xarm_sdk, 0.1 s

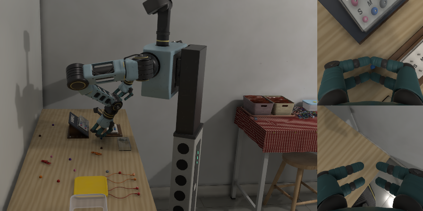R 412 -392 83, 39 -17 -91, -42 -91 0, 21, tips 19 -19 109, 19 18 109, -19 18 109, -19 -18 109. L 341 73 18, 40 -12 -91, -29 -96 0, 0, tips 19 7 108, 19 -7 108, -19 -7 108, -19 7 108. Base. Camera -456 1812 765, 26 -92 -29, -96 -29 6
right.set_servo_cartesian([411.9, -391.9, 83.1, -179.7, -25.1, -24.9])
right.set_gripper_position(160)
right.move_thumb(18.6, -18.7, 109.3)
right.move_index(18.6, 18.5, 109.2)
right.move_middle(-18.6, 18.5, 109.0)
right.move_ring(-18.6, -18.5, 109.2)
left.set_servo_cartesian([340.9, 72.9, 17.7, 180.0, -24.7, -16.7])
left.set_gripper_position(0)
left.move_thumb(18.6, 6.8, 108.4)
left.move_index(18.6, -6.6, 108.3)
left.move_middle(-18.6, -7.2, 107.9)
left.move_ring(-18.6, 7.2, 107.9)
base.move(0.0, 0.0, 0.0)

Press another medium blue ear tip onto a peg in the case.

right.set_servo_cartesian([411.9, -391.8, 83.3, -179.8, -25.1, -24.9])
right.move_thumb(18.6, -18.8, 109.2)
right.move_index(18.6, 18.5, 109.1)
right.move_middle(-18.6, 18.1, 108.7)
right.move_ring(-18.6, -19.0, 109.2)
left.set_servo_cartesian([343.2, 73.2, 15.6, 179.4, -20.8, -10.5])
left.set_gripper_position(3)
left.move_thumb(18.6, 6.2, 107.5)
left.move_index(18.6, -5.5, 107.6)
left.move_middle(-18.6, -6.8, 107.5)
left.move_ring(-18.6, 6.7, 107.5)
